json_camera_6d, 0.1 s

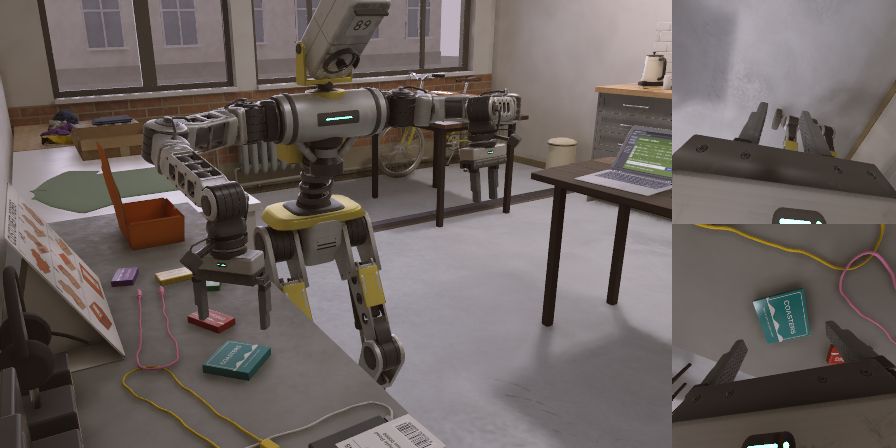R -179 161 1027, 2 95 31, -94 -8 32, 110. L 364 -69 1433, 10 98 20, -84 19 -51, 45. Base. Camera 563, -2 -95 -31
{"right": {"position": [-0.179, 0.161, 1.027], "rotation": [-0.330, 0.295, -0.896, -0.944, -0.080, 0.321], "gripper": 0.110}, "left": {"position": [0.364, -0.069, 1.433], "rotation": [0.529, 0.115, -0.841, -0.843, 0.186, -0.505], "gripper": 0.045}, "base": [0.000, 0.000, 0.000]}

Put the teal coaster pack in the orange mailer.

{"right": {"position": [-0.179, 0.168, 1.029], "rotation": [-0.330, 0.296, -0.896, -0.944, -0.080, 0.321], "gripper": 0.110}, "left": {"position": [0.364, -0.069, 1.433], "rotation": [0.529, 0.115, -0.840, -0.843, 0.186, -0.505], "gripper": 0.045}, "base": [0.000, 0.000, 0.000]}
